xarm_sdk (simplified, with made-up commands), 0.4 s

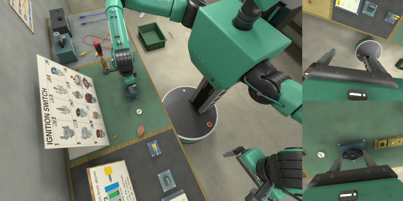R 508 -145 72, 0 0 -100, -12 -99 0, 65. L 372 422 255, 0 0 -100, 0 -100 0, 110. Base. Camera 631 279 765, -24 -37 -90, -87 49 3
right.set_servo_cartesian([508.1, -144.8, 72.0, 179.7, 0.1, -6.9])
right.set_gripper_position(501)
left.set_servo_cartesian([371.8, 422.5, 254.5, 179.9, 0.1, 0.0])
left.set_gripper_position(850)
base.move(0.0, 0.0, 0.0)

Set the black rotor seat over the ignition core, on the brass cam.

right.set_servo_cartesian([507.7, -144.6, 63.5, 179.8, 0.0, -6.9])
right.set_gripper_position(483)
left.set_servo_cartesian([371.7, 422.6, 254.6, 180.0, 0.1, 0.0])
base.move(0.0, -0.2, 0.0)
